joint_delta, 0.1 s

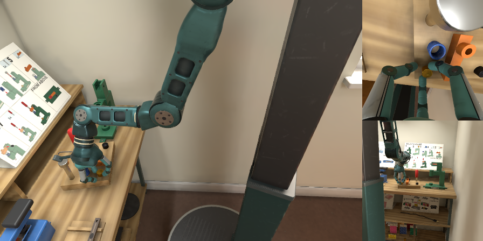R joints -15 14 74 36 -81 97, 439 150 870, 1 -7 -100, 7 -100 7, 29, tips 0 -21 153, 20 11 152, -20 12 153. Torso joints 841. Base. Camera -69 479 1543, 33 -69 -65, -91 -41 -4

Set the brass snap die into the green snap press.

R500500500500500500491t500505498i494496497m507496497 B500500500
